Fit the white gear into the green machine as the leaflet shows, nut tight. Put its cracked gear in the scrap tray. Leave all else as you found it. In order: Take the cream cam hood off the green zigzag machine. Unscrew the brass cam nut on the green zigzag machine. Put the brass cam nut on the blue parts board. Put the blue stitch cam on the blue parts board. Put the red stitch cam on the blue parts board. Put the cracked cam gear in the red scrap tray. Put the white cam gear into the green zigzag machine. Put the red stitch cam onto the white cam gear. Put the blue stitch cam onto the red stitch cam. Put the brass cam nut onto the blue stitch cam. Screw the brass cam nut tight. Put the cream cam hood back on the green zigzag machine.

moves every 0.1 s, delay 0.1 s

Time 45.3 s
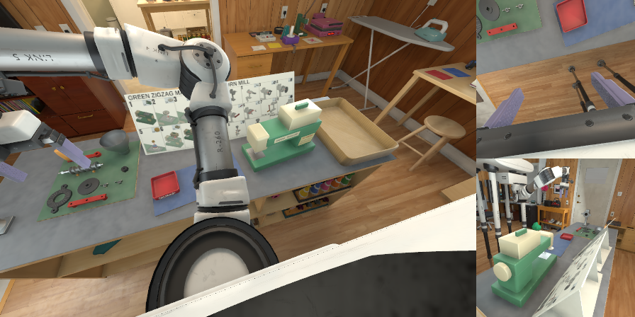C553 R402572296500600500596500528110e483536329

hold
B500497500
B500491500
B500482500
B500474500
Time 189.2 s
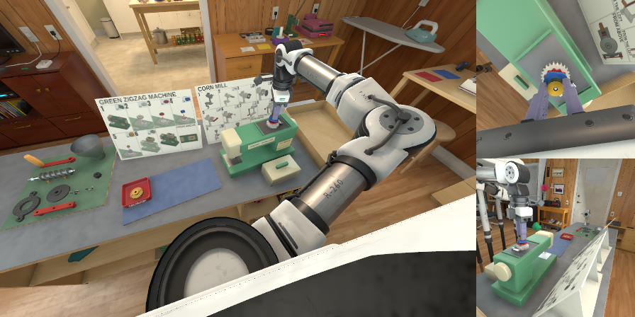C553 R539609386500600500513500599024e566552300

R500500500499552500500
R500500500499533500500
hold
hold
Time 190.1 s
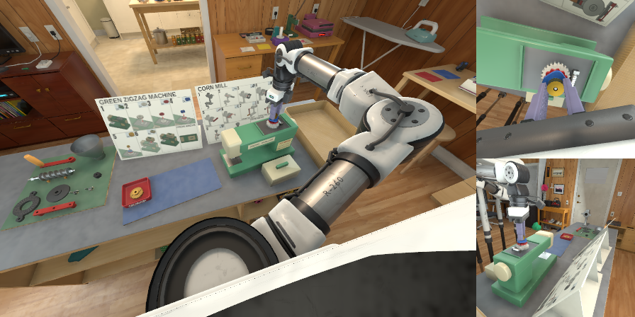C553 R539609386500600500567500574033e565548299

hold
hold
R500500500500487500500
R500500500500465499500
R500500500500451499500
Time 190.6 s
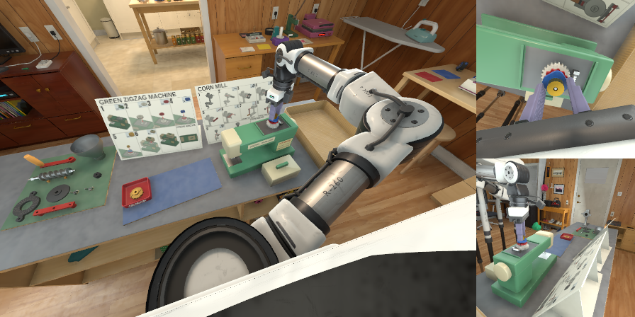C553 R539609386500600500561500579035e565548299

R500500500500446500500
R500500500500445500500
R500500501501444500500
R500500500500444500500
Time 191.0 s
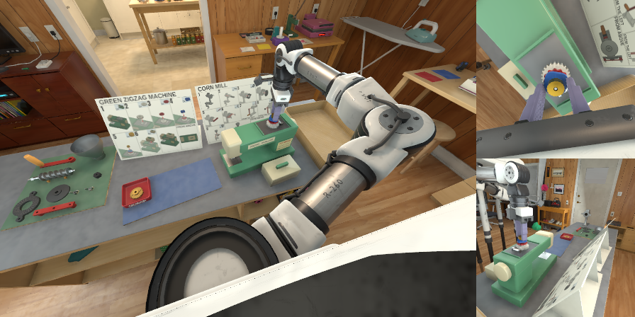C553 R539609386500600500488500599035e566552300

R500500500500445500500
R500500500501445500500
R500501500501445500500
R500500500500445500500
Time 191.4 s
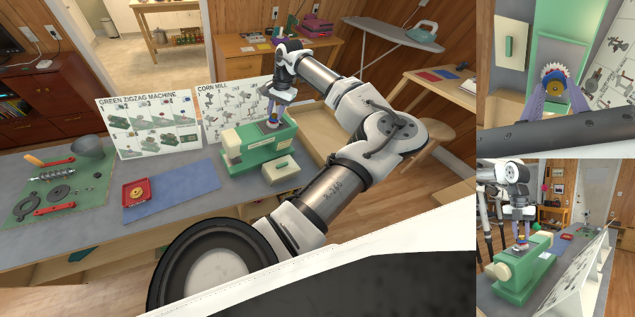C553 R539609386500600500418500557035e567555300

R500500500500445499500
R500500500501445500500
R500500500501445500500
R500500500500445500500
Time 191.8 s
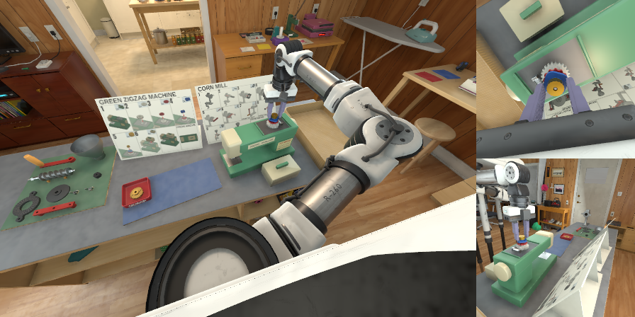C553 R539609386500600500402500478035e567558300

R500500500500444500500
R500500500500444500500
R500500500500445499500
R500500500501445500500
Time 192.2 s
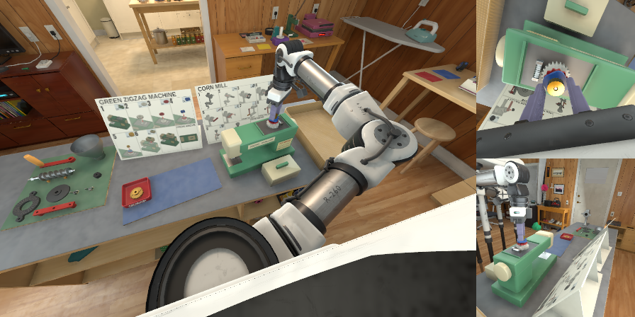C553 R539609386500600500451500413035e568561301

R500501500500445500500
R501501500500445500500
R500500500500445500500
R500500500500445500500
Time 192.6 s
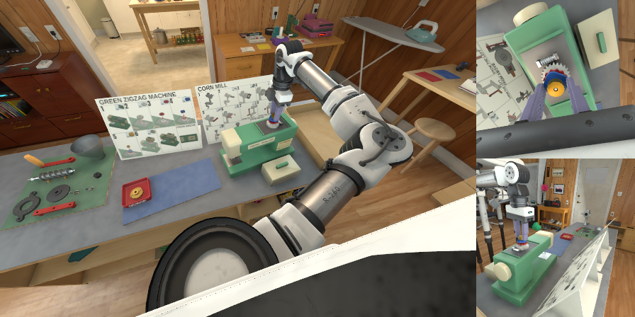C553 R539609386500600500531500405035e568563301

R500500500501445500500
R500500500501445500500
R500500500500444500500
R499500500500457499500
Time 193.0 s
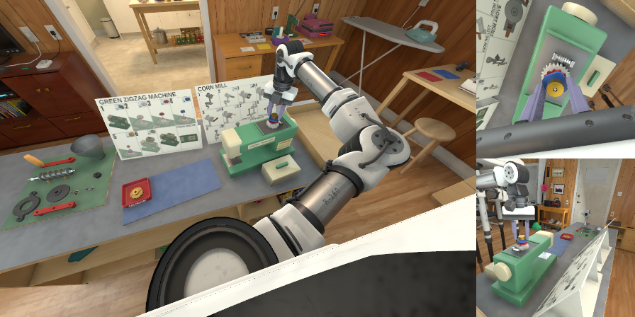C553 R539609386500600500591501459035e568565301

R500500500500479499500
hold
hold
hold
